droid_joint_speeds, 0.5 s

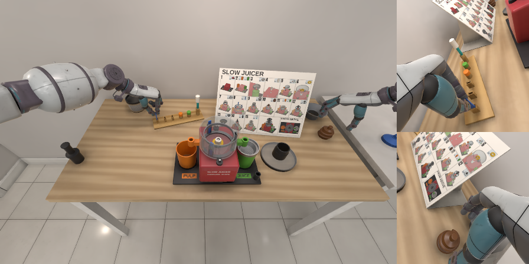R joints 71 64 -42 64 101 -65 -54, 760 -627 106, 0 2 -100, 77 64 1, 95, tips 21 0 153, 34 115 155, 9 116 155. L joints 104 45 -97 73 122 -43 -55, 847 213 80, 3 -9 -100, -43 90 -9, 0, tips 21 -45 154, 25 -66 155, 9 -54 93. Torso joints 466. Base. Head 0 48. Camera 202 0 643, 67 0 -74, 0 -100 0

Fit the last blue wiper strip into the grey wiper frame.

[0.00, 0.00, 0.00, 0.00, 0.00, 0.00, 0.00, 0.20, 0.000, 0.000, 0.000, 0.000, 0.000, 0.000, 0.000, 0.000, 0.000, 0.07, 0.03, 0.02, 0.06, -0.04, -0.05, 0.09, 1.00, 0.002, -0.011, -0.005, 0.000, 0.006, -0.002, 0.000, 0.001, -0.014, 0.000, 0.000, 0.000, 0.000, 0.00, 0.00]
